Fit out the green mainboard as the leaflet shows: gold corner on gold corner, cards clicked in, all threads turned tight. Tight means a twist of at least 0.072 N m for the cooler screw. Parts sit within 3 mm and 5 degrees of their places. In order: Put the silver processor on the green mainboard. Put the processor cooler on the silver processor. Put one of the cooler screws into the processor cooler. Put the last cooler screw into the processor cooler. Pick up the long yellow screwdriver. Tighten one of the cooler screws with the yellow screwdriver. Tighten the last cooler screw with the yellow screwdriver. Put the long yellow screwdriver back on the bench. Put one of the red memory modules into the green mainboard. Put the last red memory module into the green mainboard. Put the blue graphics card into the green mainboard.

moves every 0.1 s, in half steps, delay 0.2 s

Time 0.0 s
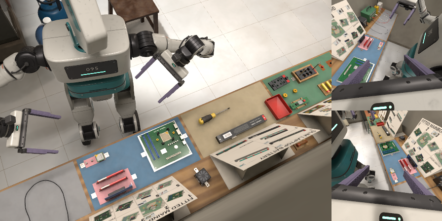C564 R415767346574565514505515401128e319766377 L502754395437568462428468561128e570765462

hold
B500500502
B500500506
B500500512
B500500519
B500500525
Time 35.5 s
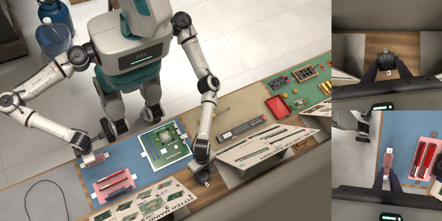C564 R439825336500600500545500411019e372748368 L574830319520594473420500440058e572767412

L478462521503534502500
L472468529502536501500
L468474534500538500500
L466476534500538500500
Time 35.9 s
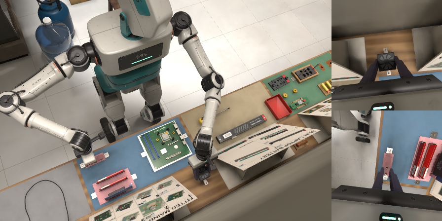C564 R439825336500600500545500411019e372748368 L571822322515595471411500455058e577765414

L463480538500536497500
L465482539497536493500
L464486540499536492500
L464488540500536490500e514508518
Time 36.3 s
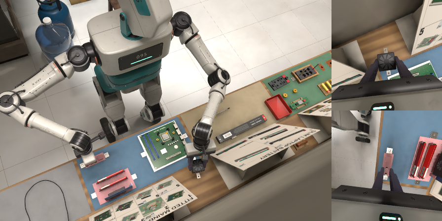C564 R439825336500600500545500411019e372748368 L563817330507594467402501482058e585766421

L464490540503536490500
L463492542503534490500
L464492543503534490500
L463494542504536491500
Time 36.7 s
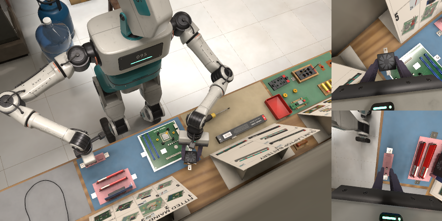C564 R439825336500600500545500411019e372747368 L555814339505594465401509510058e589767425

L463496542507536493500
L463498542508536496500
L463498542508536499500
L463500542508536503500
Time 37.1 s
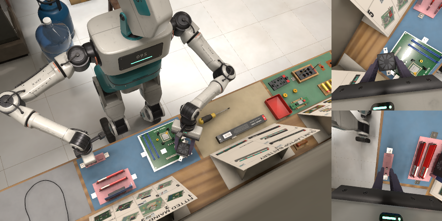C564 R439825336500600500545500411019e372748368 L547813348502594467408515537058e591766427

L464502540508536506500
L465504539507536507500
L463504538506534509500
L466506537506534512500
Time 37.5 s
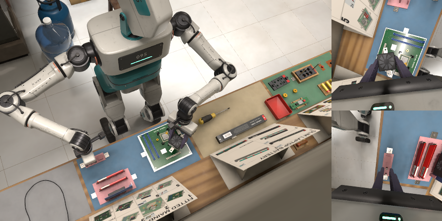C564 R439825337500600500545500411019e372748368 L539813357493596473422511562058e593766429

L467510536503534512500
L470514532501534513500
L477518525500528510500
L485518514501520508500
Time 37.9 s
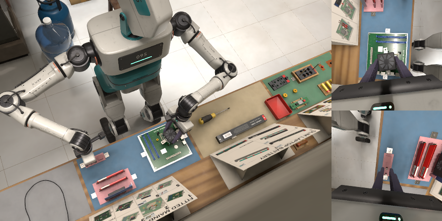C564 R439825336500600500545500411019e372748368 L531815366479596480441503581058e595768433

L493512507499510504500
hold
L500500500500500500500
hold
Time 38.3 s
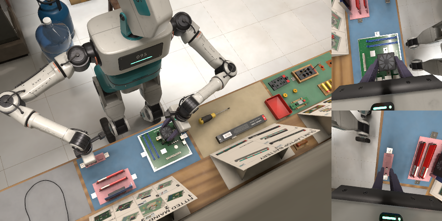C564 R439825336500600500545500411019e372748368 L527819369470594484454500589058e595771436

L500498500
hold
L500504500
L502512501500502500500
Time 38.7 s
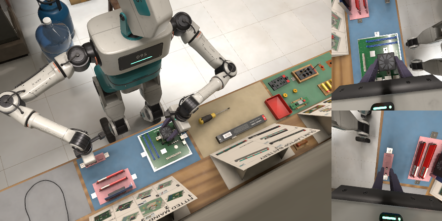C564 R439825336500600500545500411019e372748368 L527819369470594484455500589058e595771436

L500518503
L500520500
L501520498
L500518500
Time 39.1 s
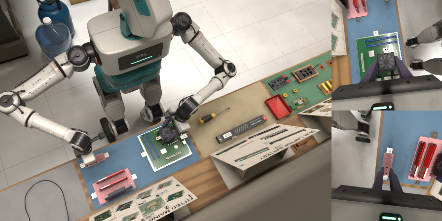C564 R439825336500600500545500411019e372748368 L527822370470594485455500590058e595772436

L500510500
hold
hold
L500500500
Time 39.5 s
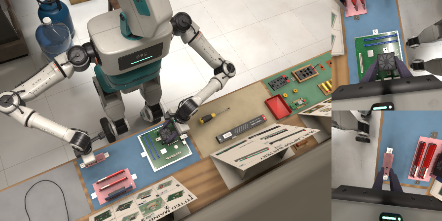C564 R439825337500600500545500411019e372747368 L527825369470594485455500589058e595774437

L500502500500500500514
hold
hold
hold
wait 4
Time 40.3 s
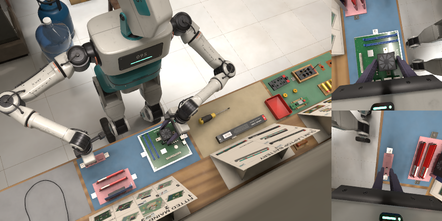C564 R439825337500600500545500411019e372748368 L527825369470594485455500589072e595774437

R500514500 L500466500
R498528499 L502432501500498497500
R498528499 L514418505497496490500
R500522500498500499481 L530420509493494483497
R500512500 L552426517489492475500
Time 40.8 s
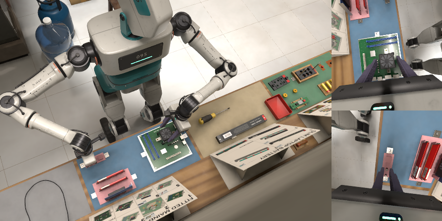C564 R439829336500600500545500411019e372748368 L528815370471594484454501589072e596771435

L570432526487490471500
R500500500 L583442532489490467500
L588452536492492470496
L591460541496494478500e534456552
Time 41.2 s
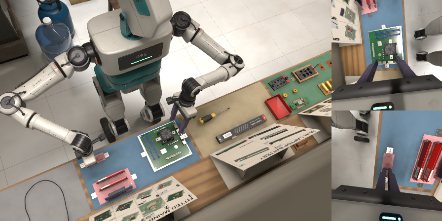C564 R439831336500600499545499411008e372749368 L540799374492596473451519585069e600760436

L593466545502496487497e541452574
L592472546507498497500
L588478546509502509497
L582486547510506520500
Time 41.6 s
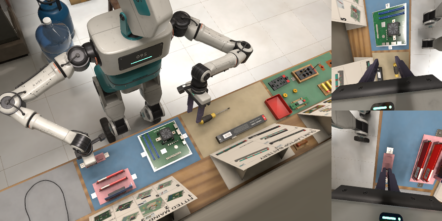C564 R439831336500600499545499411007e372749368 L561791384507596472451528582062e608750448

L575490546512508528500
L570496543511508533500
L564504538508506533500
L551516529506504526500
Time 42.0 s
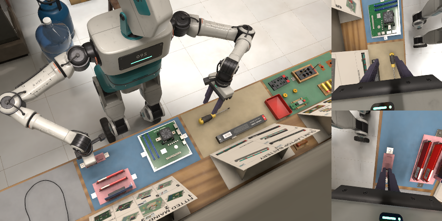C564 R439831336500600499545499411007e372749368 L579787394489597479451513586059e613748471

L536524521504504518500
L519518511503502510500
hold
hold
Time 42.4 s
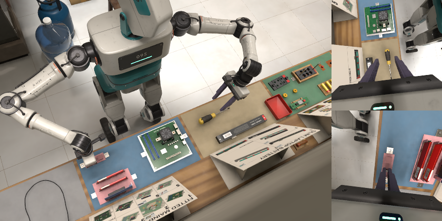C564 R439831336500600499545499411007e372749368 L589791400470594484453500588059e613748483

hold
hold
R500478500
R504456501
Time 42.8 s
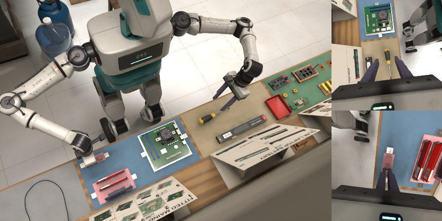C564 R439831336500600499545499411007e372749368 L589791400470594484453500588059e613748483

R524442507496500499500
R546438515490500497500
R570444523483500496500e524492473
R589456527483500493500e542496459
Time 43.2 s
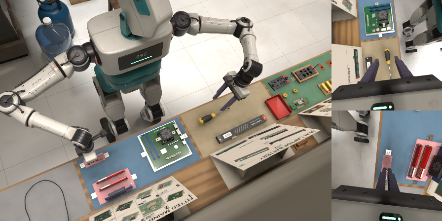C564 R443821337501600496545496411007e372747368 L589791400470594484453500588059e613748483

R597468530483500490500
R600476532483500486500
R600480532487500483500
R602482533492500484500
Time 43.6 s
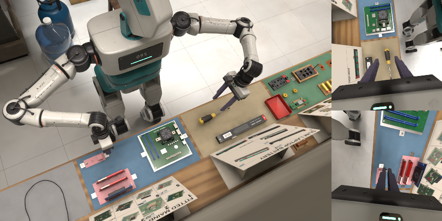C564 R462812344507598483545482412007e381747360 L589791400470594484453500588059e613749483

R602486536497498488500
R602490539503498490500e591506459
R601492541506498492500e596504465
R600494539507498493500e602506475
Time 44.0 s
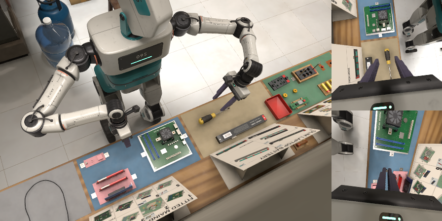C564 R485808352517596478543473414007e398750349 L589791400470594484453500588059e613749483

R600498539510500497500
R597500543512500504500
R595504543515498510500
R593508542515498513500
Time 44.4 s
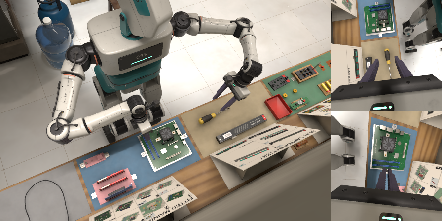C564 R507807361519597485542478412007e422751343 L589791400470594484453500588059e613749483

R593512542514500515500
R590518540513500517500
R576532535510500514500
R559542525505500511500
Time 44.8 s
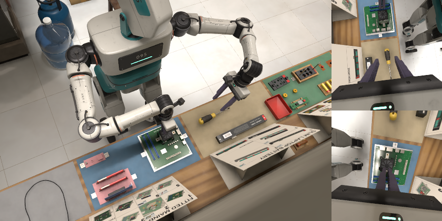C564 R528809370507600496544493411007e450751346 L589791400470594484453500588059e613749483

R531544512
R509540504500498500500
R500534500
R498528499
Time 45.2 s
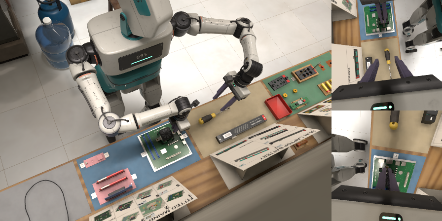C564 R538818375499600499545500411007e467754353 L589791400470594484453500588059e613749483

R498516499
hold
hold
R501506498
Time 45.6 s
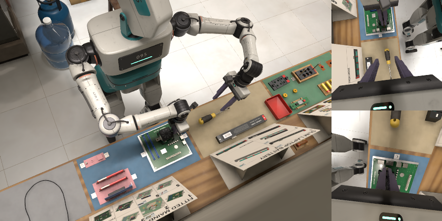C564 R538823375500600500545500411007e466757354 L589791400470594484453500588059e613749483

R501510498500502500500
R500514500
R500516500
R500510500
R500504500
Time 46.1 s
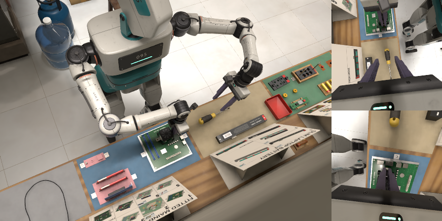C564 R538825375500600499545500410007e466758354 L589791400470594484453500588059e613749483

hold
hold
R501500498501500498500
hold
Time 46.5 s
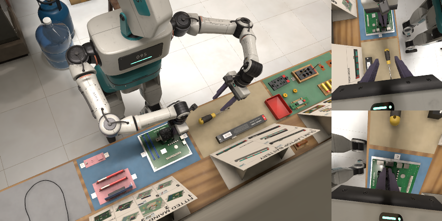C564 R538826375500600500545500410007e466759354 L589791400470594484453500588059e613749483

hold
R501502498
R501504498500500500510
hold
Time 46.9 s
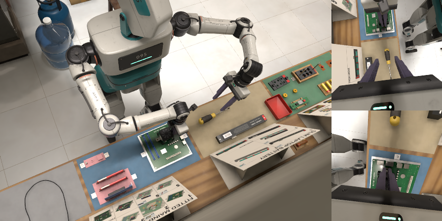C564 R538826375500600500545500410007e466759354 L589791400470594484453500588059e613749483

hold
hold
hold
hold
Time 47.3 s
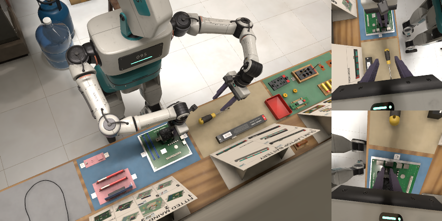C564 R538827375500600500545500410017e466759354 L589791400470594484453500588059e613749483

R499478502
R499456502
R500442500
R495438497498500499500
R470442486496500495500
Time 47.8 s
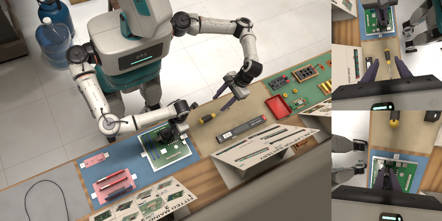C564 R538820375500600500545500411017e466757353 L589791400470594484453500588059e613749483

R443450474495500489500
R420464465492500484500
R409478459487500483500
R403488457486500485500
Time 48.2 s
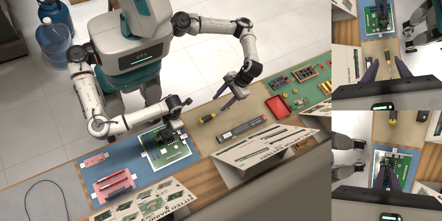C564 R530808371507600497544494411017e458751349 L589791400470594484453500588059e613749483

R401492456485500487500
R399496455485500490500
R399500455486502495500
R397502455489502502500
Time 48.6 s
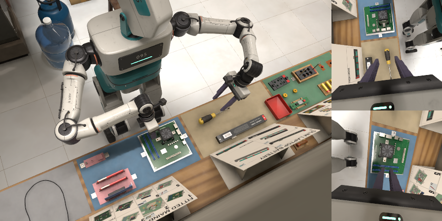C564 R508805361519597485543478412017e430750343 L589791400470594484453500588059e613749483

R395504457493502507500
R394506459496502509500
R394508459499502512503
R395512462502502514500
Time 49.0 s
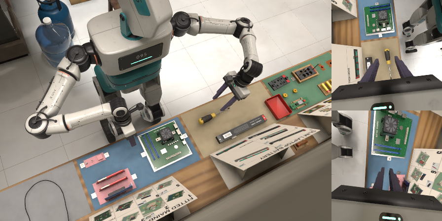C564 R485806351518596478542472414017e403749348 L589791400470594484453500588059e613749483

R394514463508500516500
R394516463513500517500
R395520464517502514503
R398526467519502511500
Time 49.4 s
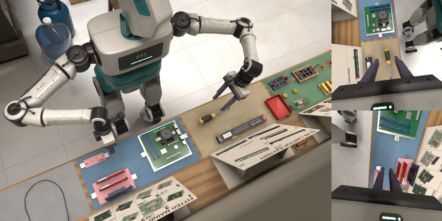C564 R461808342509598482544480413020e382747359 L589791400470594484453500588059e613749483

R403532467519500508500
R418542473515500506500
R440552481512500504500
R468550490
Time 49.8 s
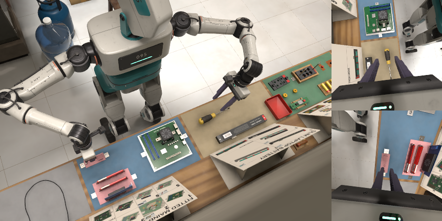C564 R439815335501600496544495411020e371745369 L589791400470594484453500588059e613749483

R491540496502500501500
R498522499
R500506500
hold
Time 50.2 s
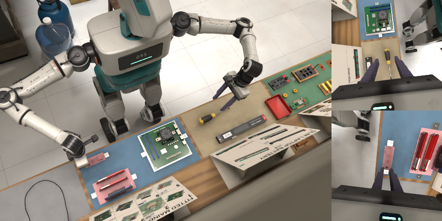C564 R433825333500600500545500410020e369746371 L589791400470594484453500588059e613749483

hold
R500514500
R502526501500498500500
R502528501
